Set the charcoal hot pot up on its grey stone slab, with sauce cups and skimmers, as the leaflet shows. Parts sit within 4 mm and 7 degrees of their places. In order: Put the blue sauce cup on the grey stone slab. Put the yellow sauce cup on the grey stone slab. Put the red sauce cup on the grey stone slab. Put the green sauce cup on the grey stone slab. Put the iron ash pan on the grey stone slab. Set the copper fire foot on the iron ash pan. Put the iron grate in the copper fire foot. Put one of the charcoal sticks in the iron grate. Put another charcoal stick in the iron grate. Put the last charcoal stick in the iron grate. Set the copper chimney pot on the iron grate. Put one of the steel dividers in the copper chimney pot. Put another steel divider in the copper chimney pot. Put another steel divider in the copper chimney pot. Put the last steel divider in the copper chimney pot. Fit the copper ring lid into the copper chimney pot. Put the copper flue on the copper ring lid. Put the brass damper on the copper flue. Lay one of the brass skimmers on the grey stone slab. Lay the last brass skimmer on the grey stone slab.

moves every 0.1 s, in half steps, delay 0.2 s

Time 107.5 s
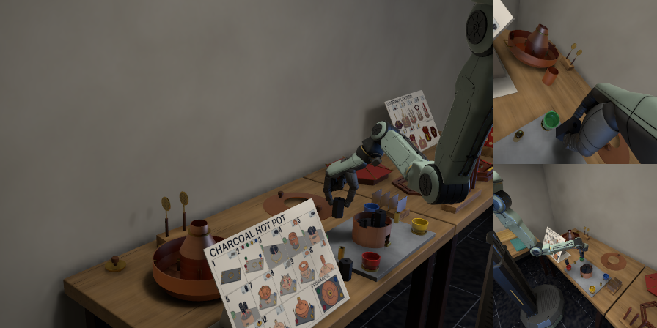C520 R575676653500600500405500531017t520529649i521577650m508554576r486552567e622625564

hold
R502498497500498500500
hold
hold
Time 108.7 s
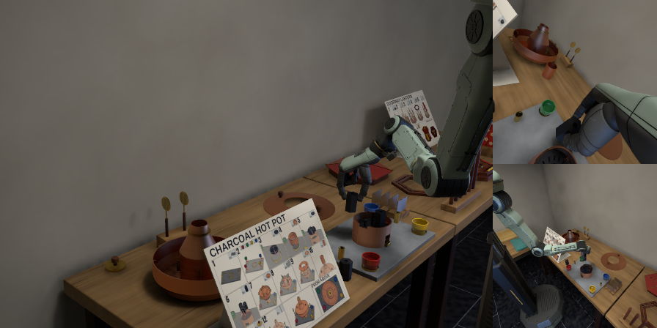C520 R591673663499600500404499526017t520529649i521577650m508554576r486552567e627622576

R566504538
R539522521501496498500
R514534508
R500524500
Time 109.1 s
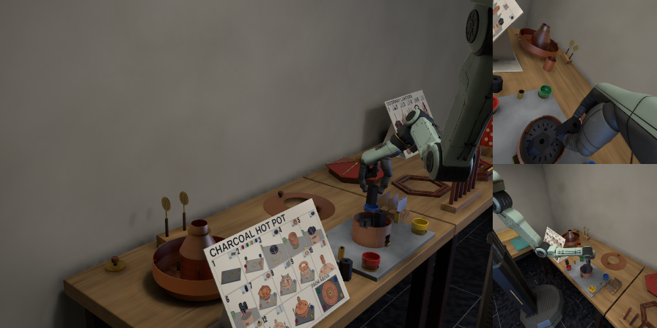C520 R608673672499600499403499522017t520529649i521577650m508554576r486552567e632617585

hold
hold
R500500500
hold
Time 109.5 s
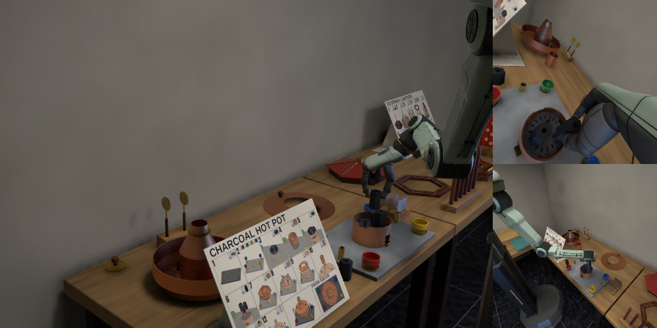C520 R608677672500600500402500521017t520529649i521577650m508554576r486552567e632617585

R497506500
R496514499
R497518498
R497518498
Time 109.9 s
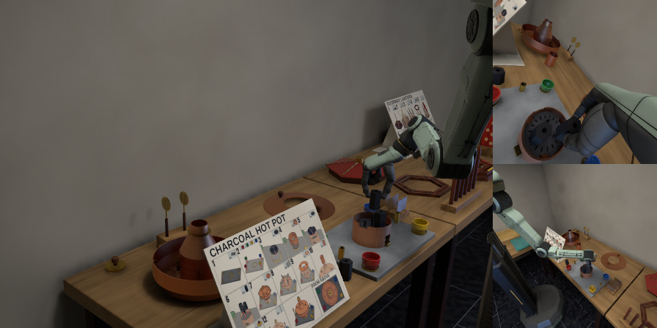C520 R608678672500600500402500521017t520529649i521577650m508554576r486552567e632617585

R500518497
R500518497
R500516500
R500516500
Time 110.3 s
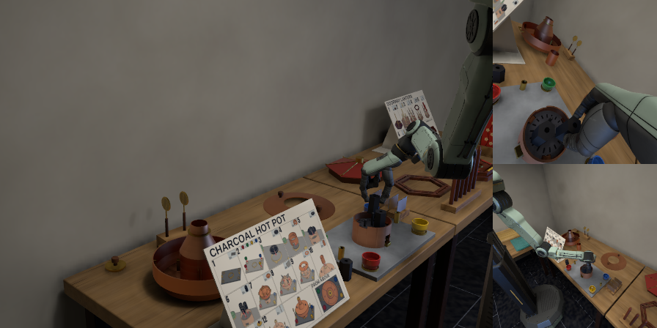C520 R607682672500600499402500521017t520529649i521577650m508554576r486552567e632617585

R500516500
R500518500
R500518500501500498500
R500518497
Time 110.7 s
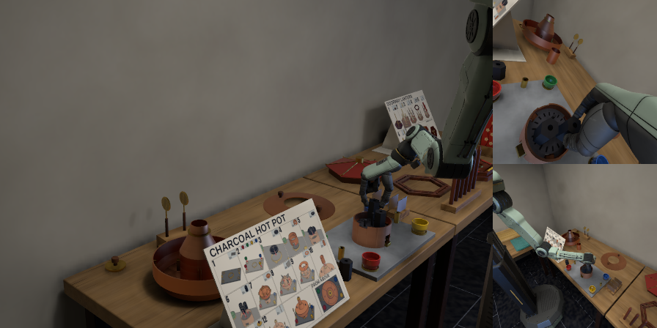C520 R607686672500600500402500522017t520529649i521577650m508554576r486552567e632616586

R498514499
R500510500
R500504500
hold
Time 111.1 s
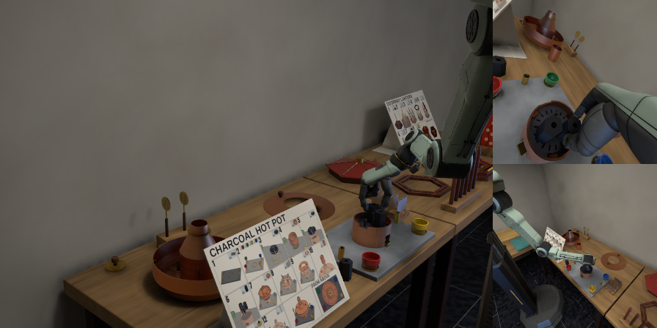C520 R607690672501600500402501522017t520529649i521577650m508554576r486552567e631616586

hold
hold
hold
hold
